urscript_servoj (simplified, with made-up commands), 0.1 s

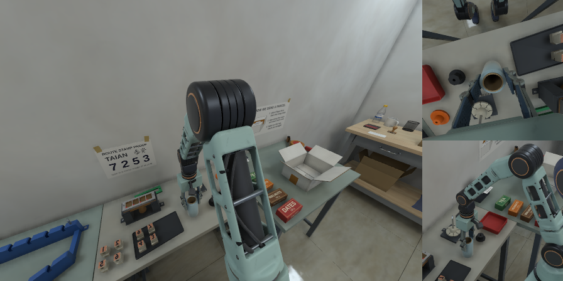R joints -5 25 0 117 1 39 -4, 450 40 933, -1 1 -100, -16 99 1, 55. Torso joints 380. Base. Camera 5 104 1541, 81 -30 -50, -34 -94 0
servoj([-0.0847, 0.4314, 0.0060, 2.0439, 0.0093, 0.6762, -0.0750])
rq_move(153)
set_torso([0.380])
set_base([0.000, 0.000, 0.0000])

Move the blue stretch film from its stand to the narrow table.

servoj([-0.0764, 0.4300, 0.0104, 2.0473, 0.0169, 0.6717, -0.0851])
rq_move(120)
